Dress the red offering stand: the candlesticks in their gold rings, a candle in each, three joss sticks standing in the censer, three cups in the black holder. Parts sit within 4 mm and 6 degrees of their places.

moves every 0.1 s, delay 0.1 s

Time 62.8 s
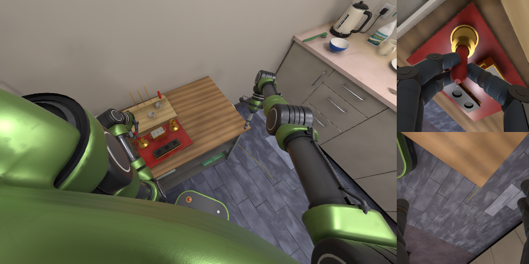C563 R577687372500600500535500594126t500425646i512574647m488574647e572600309 L416687344499600495517505598005t500511643i512488646m488489646e457657260

L500498499t500501500i500499500m500499500
L500496499t500502500i500498500m500498500
L500491498t500503500i500497500m500497500
L501484499t500503499i500497499m500497499
L501474500t500508501i500493500m500492500
L502468504501502502500
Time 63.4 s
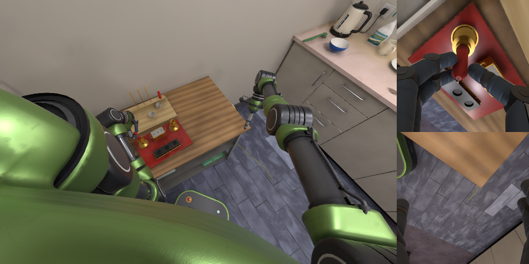C563 R577687372500600500535500594126t500425646i512574647m488574647e572600309 L416684344499600495517505598013t500515644i512485646m488485646e457657261

L505469516503505504500
L509475530505509508500t500503501m500498500
L513485545507512511500
L515494555509514513500
L516502561511515514500
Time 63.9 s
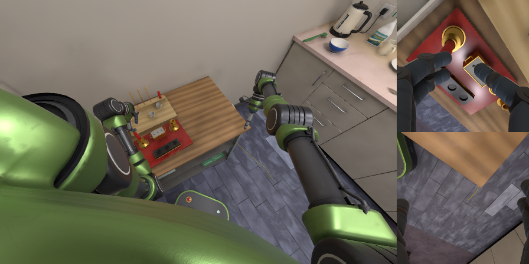C563 R577687372500600500535500594126t500425646i512574647m488574647e572600309 L417674351494600498522503597027t500522645i512479646m488478647e453657267

L516507563511515514500
L516510563512516514500
L517512563512516515500
L516514563512516515500
L516515563512516515500
